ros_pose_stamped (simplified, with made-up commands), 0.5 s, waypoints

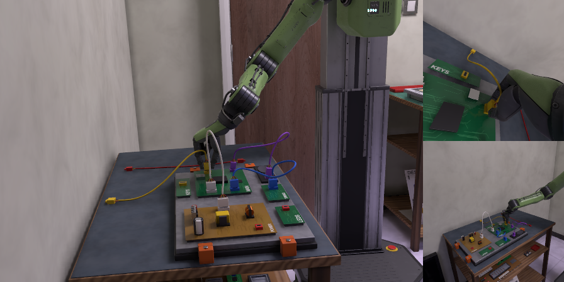R 390 -599 841, -4 -6 -100, -24 -97 7, 5, tips 9 31 125, 17 57 127, 6 45 62, -10 43 56. Base. Camera 1671 -613 1271, -96 3 -27, 4 100 -5
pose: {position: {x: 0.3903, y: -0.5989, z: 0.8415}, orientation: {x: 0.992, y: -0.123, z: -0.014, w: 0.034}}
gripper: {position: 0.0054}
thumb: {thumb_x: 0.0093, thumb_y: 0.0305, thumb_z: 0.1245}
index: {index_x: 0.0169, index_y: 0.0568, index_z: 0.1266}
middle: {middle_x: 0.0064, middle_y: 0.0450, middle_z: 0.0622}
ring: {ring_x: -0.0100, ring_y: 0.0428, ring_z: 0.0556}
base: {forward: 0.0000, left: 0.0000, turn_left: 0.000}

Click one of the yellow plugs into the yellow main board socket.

pose: {position: {x: 0.3892, y: -0.5990, z: 0.8374}, orientation: {x: 0.987, y: -0.154, z: -0.008, w: 0.032}}
gripper: {position: 0.0000}
thumb: {thumb_x: 0.0213, thumb_y: 0.0595, thumb_z: 0.1145}
index: {index_x: 0.0207, index_y: 0.0293, index_z: 0.1136}
ring: {ring_x: -0.0100, ring_y: 0.0428, ring_z: 0.0555}
